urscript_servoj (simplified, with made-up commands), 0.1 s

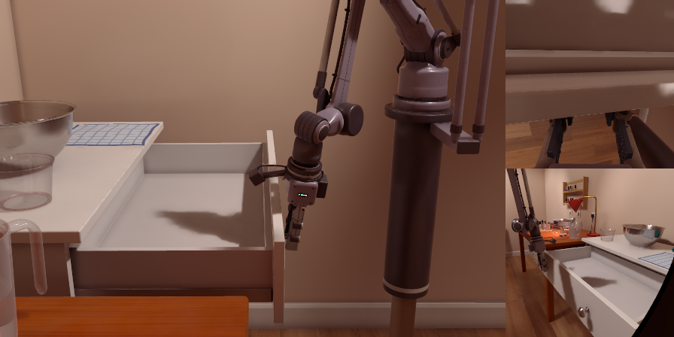R joints -49 57 164 -13 95 47, 319 282 702, 12 -21 -97, 0 -98 21, 33. Camera 386 1268 1152, 1 -95 -30, -100 -1 -1
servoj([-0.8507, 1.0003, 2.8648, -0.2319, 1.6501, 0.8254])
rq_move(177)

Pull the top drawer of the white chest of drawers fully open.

servoj([-0.8510, 0.9973, 2.8634, -0.2127, 1.6558, 0.8255])
rq_move(255)
